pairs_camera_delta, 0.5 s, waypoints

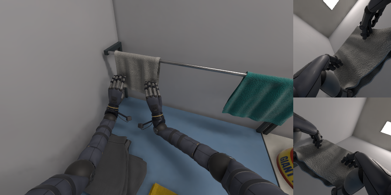R 16 -48 693, -7 -81 58, -26 -55 -80, 77, tips 15 1 125, 21 93 125, 4 93 125, -13 93 122, -28 95 107. L -132 -86 725, 23 -79 57, -12 55 82, 76, tips 15 -2 124, 21 -92 125, 4 -93 125, -13 -94 122, -28 -96 106. Base. Head 0 42. Camera 1463, 0 -74 -67

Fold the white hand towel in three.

R: position x=-12 y=+18 z=-27 rotation rx=-7.1 ry=+0.6 rz=-0.6 grip=-67 thumb thumb_x=+2 thumb_y=+42 thumb_z=-6 index index_x=-1 index_y=-29 index_z=-2 middle middle_x=+0 middle_y=-22 middle_z=-2 ring ring_x=+0 ring_y=-17 ring_z=+0 little little_x=+0 little_y=-15 little_z=+3 | L: position x=-13 y=+20 z=-27 rotation rx=-6.9 ry=-1.0 rz=+1.2 grip=-17 thumb thumb_x=+0 thumb_y=-10 thumb_z=+0 index index_x=+0 index_y=+11 index_z=+0 middle middle_x=+0 middle_y=+11 middle_z=+0 ring ring_x=+0 ring_y=+12 ring_z=+0 little little_x=+0 little_y=+10 little_z=+3 | base forward=+0 left=+0 turn_left=+0.0
